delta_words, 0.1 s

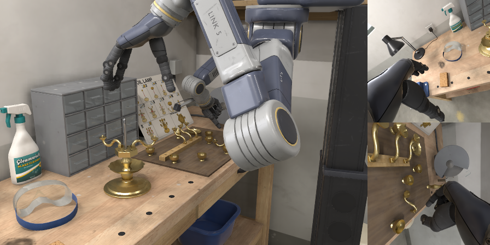R 142 415 1422, 57 82 -1, 0 2 100, 11, tips 15 29 124, 15 65 125, 6 44 74, -10 40 66, -22 39 60. L -82 122 695, 0 100 0, 96 0 -28, 96, tips 15 12 123, 21 -106 124, 4 -106 125, -13 -107 122, -28 -104 102. Base. Camera 536, 0 28 96, 100 0 0

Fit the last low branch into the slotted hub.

R right 30 down 23 away 23 cw 8 tipright 2 close 1t500500500i500500500m500500500r500500500l500500500 L right 0 tipaway 0 B500500500
